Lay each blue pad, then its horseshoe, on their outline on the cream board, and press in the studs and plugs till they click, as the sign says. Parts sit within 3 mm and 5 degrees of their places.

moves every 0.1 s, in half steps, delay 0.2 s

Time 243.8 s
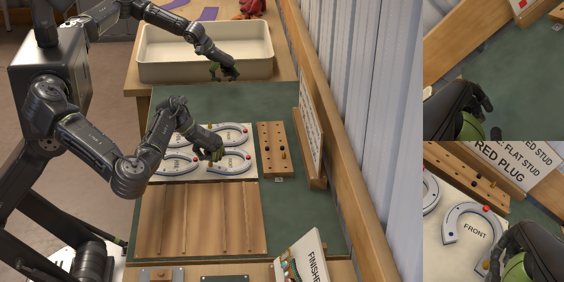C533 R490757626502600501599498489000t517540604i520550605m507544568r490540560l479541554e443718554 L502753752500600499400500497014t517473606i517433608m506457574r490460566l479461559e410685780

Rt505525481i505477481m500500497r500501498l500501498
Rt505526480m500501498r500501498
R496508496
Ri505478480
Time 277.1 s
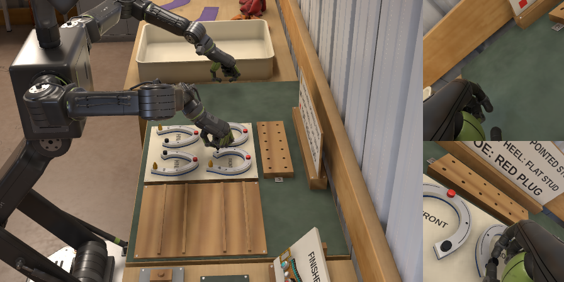C533 R495757645500600500599500489003t519533607i519557608m507545563r489543555l478542550e460677578 L503754752500600499400500497014t517473606i517433608m506457574r490460566l479461559e410685780

R496506496e501498506
R498504498
R498504500
R496508500
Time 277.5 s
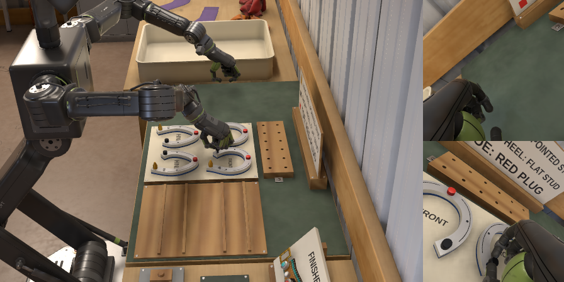C533 R495759645500600500599500489003t519533607i519557608m507545563r489543555l478542550e460677579 L503753752500600499400500497014t517473606i517433608m506457574r490460566l479461559e410684780

R498504498
hold
hold
Rt499507497r500500501l501500501
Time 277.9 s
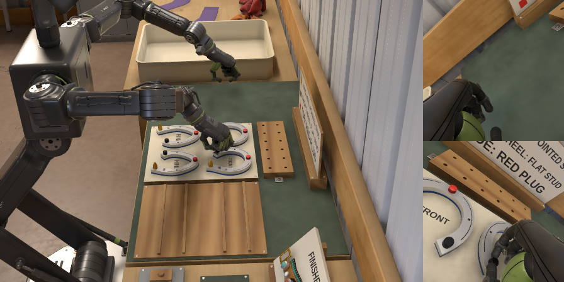C533 R495760645500600500599500489003t519533607i519557608m507545563r489543555l478542550e460678579 L503754752500600499400500497014t517473606i517433608m506457574r490460566l479461559e410684780

Rt499505498i501493496l500500501
R498500500t500502499i500498499r500501500l500500501
R498502500t501499500i500501500r500500499l500500499
Rt501496500i500503500l500500499
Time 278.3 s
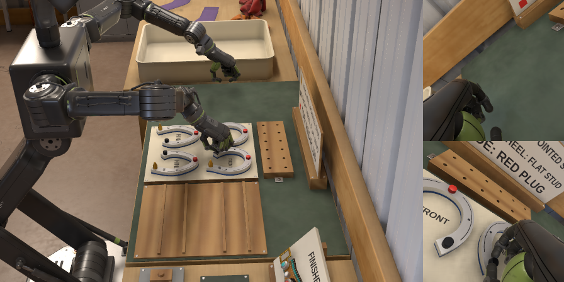C533 R495760645500600500599500489003t518533607i518557608m507545563r490543556l478542551e460678579 L503754752500600499400500497014t517473606i517433608m506457574r490460566l479461559e410684780

Rt501495501i500505500
Rt500496500
R496494498t499500500i499504500m500499505r500500503l501498502
R496486498t499502499i499502499m500498507r500499504l501498505
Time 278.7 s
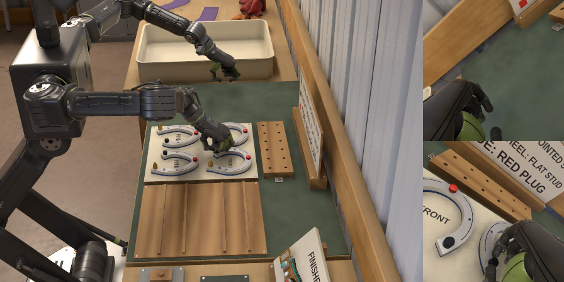C533 R495761645500600500599500489009t519529607i518561609m507545563r490543555l477542550e460678579 L503754752500600499400500497014t517473606i517433608m506457574r490460566l479461559e410684780

R498480498m500498508r500498507l501499504
R498484498m500500506r500499503l501499506
Rr500497504
Rm500501502r500498503l501499504
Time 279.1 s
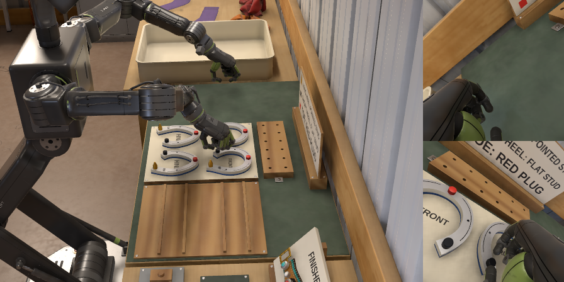C533 R495758645500600500599500489008t518530606i518564608m507543571r490541560l478540554e460677578 L503754752500600499400500497014t517473606i517433608m506457574r490460566l479461559e410684780

Rr500499503
Rt500505500i501495500m500500501r500501503
hold
Ri501495500
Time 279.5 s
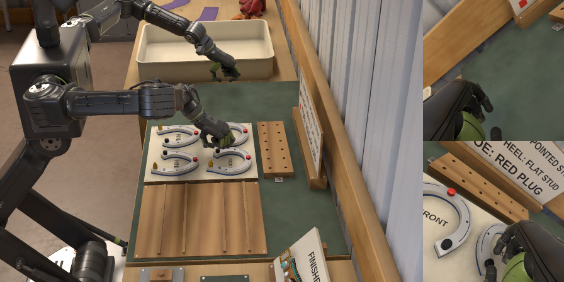C533 R495758645500600500599500489008t518530606i518564608m507544573r490539564l479539559e460677578 L503754752500600499400500497014t517473606i517433608m506457574r490460566l479461559e410684780

Ri500495500
Ri500495500
Rt499501500i500495500
Rt500502500i501495500
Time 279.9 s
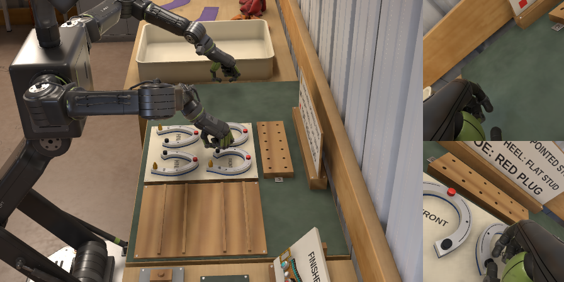C533 R495758645500600500599500489000t518535606i518557608m507544574r490540566l479539559e460677578 L503754752500600499400500497014t517473606i517433608m506457574r490460566l479461559e410684780

Rt500503500
Rt500503500
Rt500504500
Rt500504500
